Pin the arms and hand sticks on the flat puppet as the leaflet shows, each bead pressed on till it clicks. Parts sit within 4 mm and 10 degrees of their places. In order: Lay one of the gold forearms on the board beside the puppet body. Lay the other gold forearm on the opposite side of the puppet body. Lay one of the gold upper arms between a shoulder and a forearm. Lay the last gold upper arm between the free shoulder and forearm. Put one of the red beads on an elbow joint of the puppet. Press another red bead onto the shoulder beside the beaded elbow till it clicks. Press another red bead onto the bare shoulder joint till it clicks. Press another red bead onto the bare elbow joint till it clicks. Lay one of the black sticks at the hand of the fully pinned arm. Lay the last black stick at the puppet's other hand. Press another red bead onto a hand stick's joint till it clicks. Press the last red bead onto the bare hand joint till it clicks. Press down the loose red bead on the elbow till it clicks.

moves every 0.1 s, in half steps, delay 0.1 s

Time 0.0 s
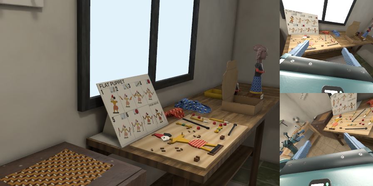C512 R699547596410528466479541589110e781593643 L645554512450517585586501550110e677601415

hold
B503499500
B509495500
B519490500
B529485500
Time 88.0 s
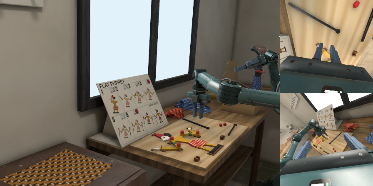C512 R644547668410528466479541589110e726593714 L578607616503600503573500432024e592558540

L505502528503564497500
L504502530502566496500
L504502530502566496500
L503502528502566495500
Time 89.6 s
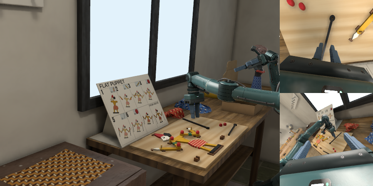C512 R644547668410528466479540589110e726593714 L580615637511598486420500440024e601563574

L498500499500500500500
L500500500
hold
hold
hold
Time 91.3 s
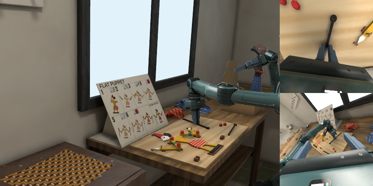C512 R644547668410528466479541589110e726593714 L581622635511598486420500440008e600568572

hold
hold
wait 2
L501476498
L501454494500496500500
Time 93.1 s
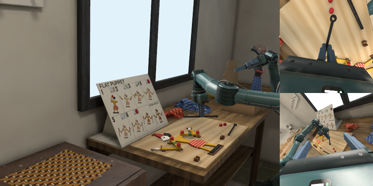C512 R644547668410528466479541589110e726593714 L586608623516599505533500406007e592562547

L504498476500432500500
L504500476500434500500
L505500474498434499500
L503500473498434499500
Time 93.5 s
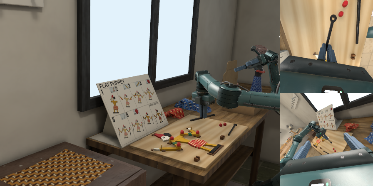C512 R644547668410528466479541589110e726593714 L587608618512599512574500432007e592561537

L503500475500434500500
L502500472500434500500
L502502472500434500500
L502502472500434500500
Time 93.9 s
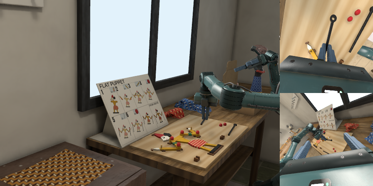C512 R644547668410528466479541589110e726593714 L587608612505598517597500474007e592561528

L502502472498432499500e505488469
L502504470498432499500e506488468
L502504470500432500500e506490472
L501506470500434500500
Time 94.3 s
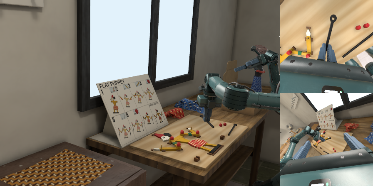C512 R644547668410528466479541589110e726593714 L588609606496598517597500523007e593559521

L501508470498434499500
L502510470498434499500
L502512470499434502500
L502516472499438502500
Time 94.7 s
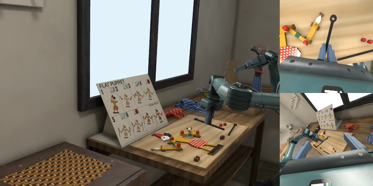C512 R644547668410528466479541589110e726594714 L588611600490599514579500561007e594558518

L500518480500452500500
L500518489501466498500
L502512495500482500500
L501504498
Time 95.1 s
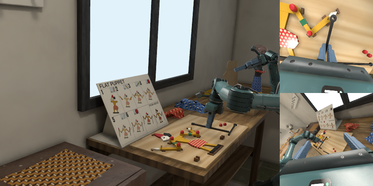C512 R644547668410528466479541589110e726593714 L588614597486598510556500583007e595559516

hold
hold
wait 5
L494502495
L487506490499500502500
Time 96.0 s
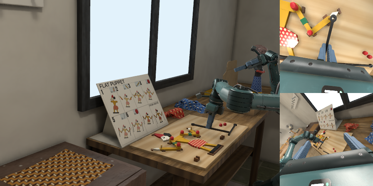C512 R644547668410528466479540589110e726593714 L588614597485598510556500583007e595559516

L489510491
L495512496
L498510499
L500512500
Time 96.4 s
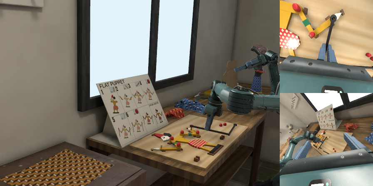C512 R644547668410528466479541589110e726593714 L586616595485598509556501583007e595561515

L500514500
L500516500
L500514500e500498500
L500512500
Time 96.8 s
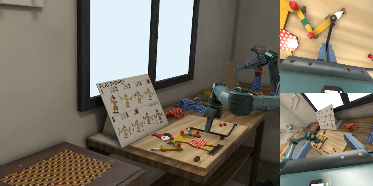C512 R644547668410528466479541589110e726593714 L586619595485598509556501583007e595562515

hold
L500502500
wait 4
L501502498
hold
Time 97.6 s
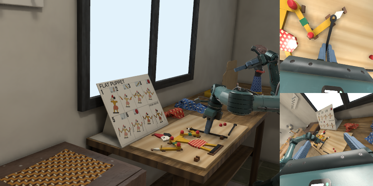C512 R644547668410528466479541589110e726593714 L586620595484598510556501583007e595561514

hold
hold
L500502500498500499513
hold
hold
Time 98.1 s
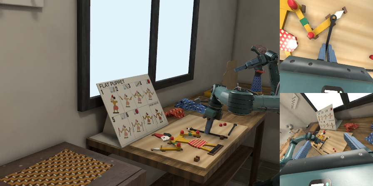C512 R644547668410528466479540589110e726593714 L586620595484598509556501583012e595561514

hold
L500488500
L504466502
L513452510502512501504
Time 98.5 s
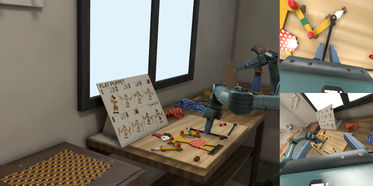C512 R644547668410528466479541589110e726593714 L586618595484598509556501583020e595560515

L529450519502532501500
L542458528500548500500
L552468535500558500500
L557480539504560502500
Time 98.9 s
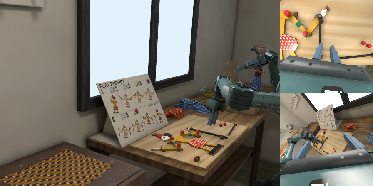C512 R644547668410528466479540589110e726593714 L593609600487598513575501567024e595557516

L556490536511558505500
L557494534521556507500
L554496531528552506500e505512485
L553498533531552505500
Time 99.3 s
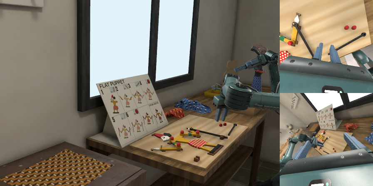C512 R644547668410528466479541589110e726593714 L605607607491596528595501530024e594558519

L554500531531552503500
L552504530531552499500
L552506530532552497500
L549512528531550494500
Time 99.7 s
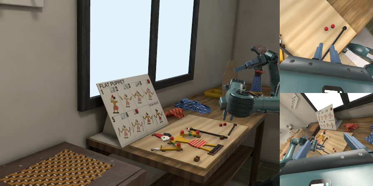C512 R644547668410528466479541589110e726593714 L617608615507585552599500487024e595565513

L544520524527550493500
L532524517523542493500
L520526509519530493500
L509522504511518496500
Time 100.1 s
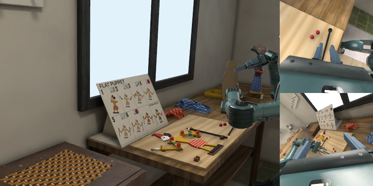C512 R644547668410528466479541589110e726593714 L624612619528575560591500458024e596575511

L504512502
hold
hold
hold
hold
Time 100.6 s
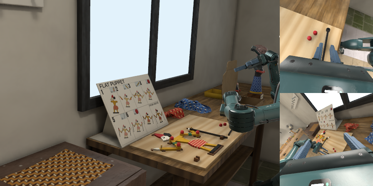C512 R644547668410528466479541589110e726593714 L625614619530574561589500455024e596576511

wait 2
L502514505
L503526508
L501532507e499506508
L500526504502500501500e500504504
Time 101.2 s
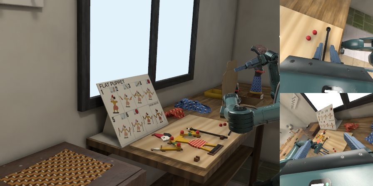C512 R644547668410528466479541589110e726593714 L625617620530574560589500455024e596577512

L499520502e502508501
L500514500
L500508500
hold
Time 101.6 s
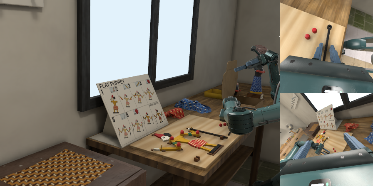C512 R644547668410528466479540589110e726593714 L625621620530573561589501455024e596579512

L500500500
L500498500500500500476
hold
L500500500
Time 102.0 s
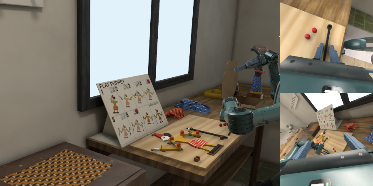C512 R644547668410528466479541589110e726593714 L625621620530573561589501455013e596579512

hold
hold
hold
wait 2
L497476497
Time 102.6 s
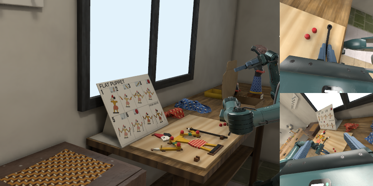C512 R644547668410528466479541589110e726593714 L625621620530573561589501455007e596579512

L491452491500498500500
L475440473500486500500
L457444454498474499500
L438456437498466499500
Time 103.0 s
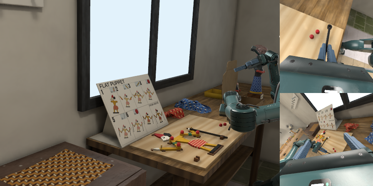C512 R644547668410528466479541589110e726593714 L622612616526573563592501461007e597575509

L430474427500462500500
L425488423500462500500
L425498423500462500500
L423500422498462499500
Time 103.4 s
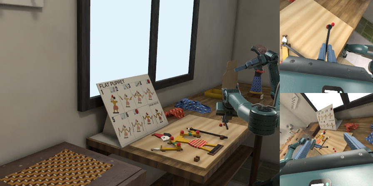C512 R644547667410528466479541589110e726593714 L607607601508573567599500487007e607571491

L422502419498460499500
L422502419500460500500
L423502422499462502500
L423500422499460502500
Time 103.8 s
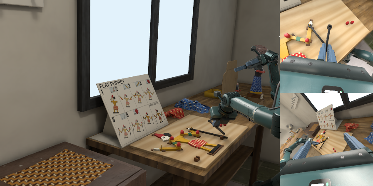C512 R644547668410528466479541589110e726593714 L591607583489573567599500516007e620569477

L424500420500460500500
L422500419500462500500
L422500419498462499500
L422500419498460499500
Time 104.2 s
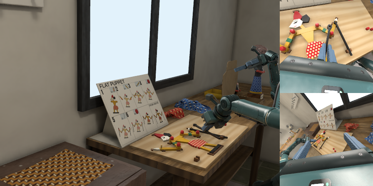C512 R644547668410528466479541589110e726593714 L572607564469574560589500546007e632567469

L422502419500460500500
L424504420500462500500
L425504418499462502500
L428510421499462502500
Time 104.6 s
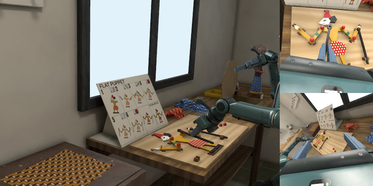C512 R644547668410528466479541589110e726593714 L557607547453574549572500569007e636566467

L434518428500464500500
L451526447500472500500
L470528469500482500500
L487520485
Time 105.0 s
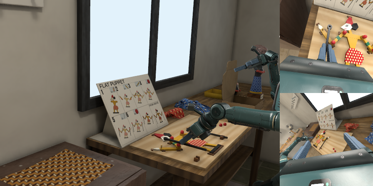C512 R644547668410528466479541589110e726593714 L547611535445574539557499582007e636566467

hold
hold
hold
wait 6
L492502494499498502500
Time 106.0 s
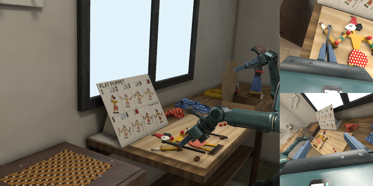C512 R644547668410528466479540589110e726593714 L545613534444574538556499583007e635566467

L485506489
L489510491
L494512495499500502500
L498512499
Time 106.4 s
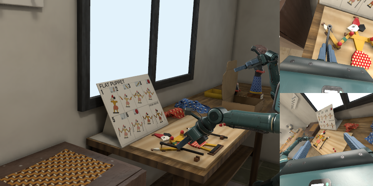C512 R644547668410528466479541589110e726593714 L543615533443573537555501583007e635567467

L498512499
L500512500
L500516500
L500516500
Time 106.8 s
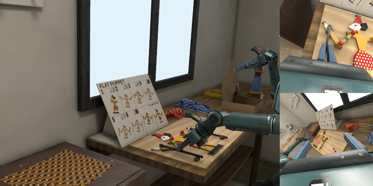C512 R644547668410528466479541589110e726593714 L543618533443573537555501583007e635567467

L501514498
hold
hold
hold
L500502500498500499513
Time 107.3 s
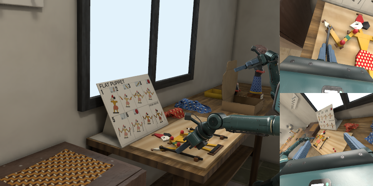C512 R644547668410528466479540589110e726593714 L543619532442573537555501583007e634567467

hold
hold
hold
L500486500
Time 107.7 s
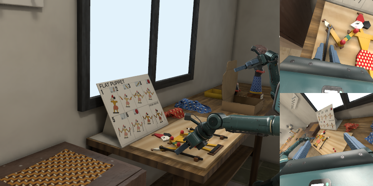C512 R644547668410528466479541589110e726593714 L543619532443573537555501583020e634567467

L503466503
L512448517500498500513
L528444541501496498500
L541452560499494497500
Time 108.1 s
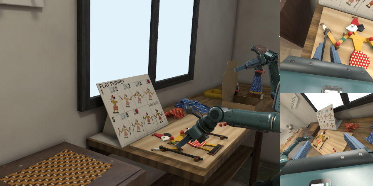C512 R644547668410528466479541589110e726593714 L545612535442573536554501584029e635566467

L553468577499494497500
L557482583498494499500
L562494587499494497500
L562498587499494497500
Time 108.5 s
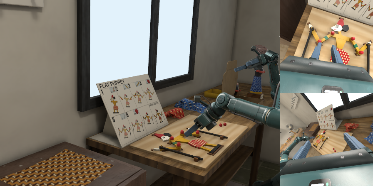C512 R644547668410528466479540589110e726593714 L558605553442575532550501587033e628568471

L562500587501494498500
L560500586501494498500e435512552
L560502586499492497500
L560500586499492497500
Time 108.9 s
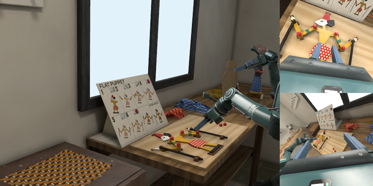C512 R644547668410528466479540589110e726593714 L570605572441575529546501589033e615571482

L562502587499494497500
L560500586499494497500
L560500586499494497500
L560500586499494497500
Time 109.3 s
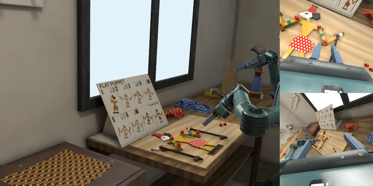C512 R644547668410528466479540589110e726593714 L582605588441576526542501591033e603574497

L562502587499494497500e456506632
L562502587499492497500e467486637
L562500587501492498500e477458630
L562502587501494498500e489438627
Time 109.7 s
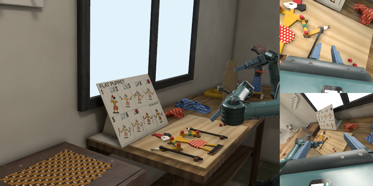C512 R644547668410528466479540589110e726593714 L596606609441578522536500593033e592572532

L562504587499494497500e503430624
L559512584499494497500e519430623
L555522577499494497500e527452611
L543528561501496498500e524488583
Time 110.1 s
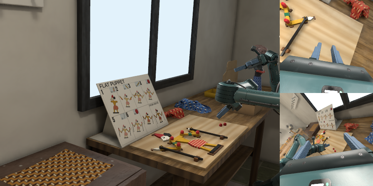C512 R644547668410528466479541589110e726593714 L607607625441578519532501595033e593561552

L528536539501498498500e515514550
L513530519
L506516507501500498500
hold
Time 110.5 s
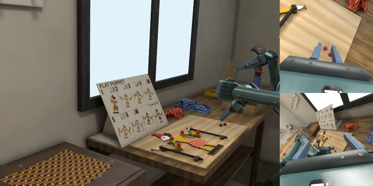C512 R644547668410528466479541589110e726593714 L613614633441579518530500595033e597561565

hold
hold
hold
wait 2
L497512503
